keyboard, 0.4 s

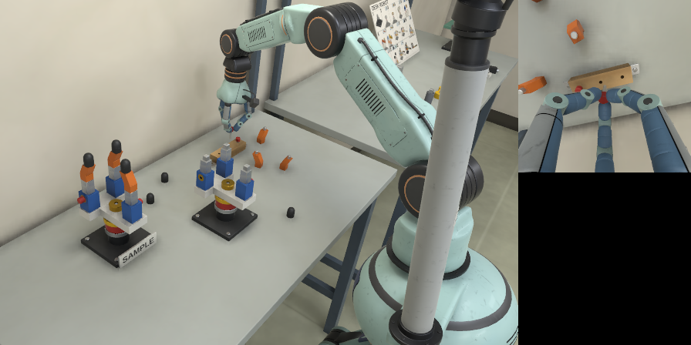R -7 704 1235, 0 100 -3, -98 0 -18, 8, tips 0 -13 145, 9 6 144, -10 6 145. Base. Camera 1609, 6 57 82, 99 -11 0

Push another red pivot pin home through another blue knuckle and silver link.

> d12 r20 s62 k31 j6 x8
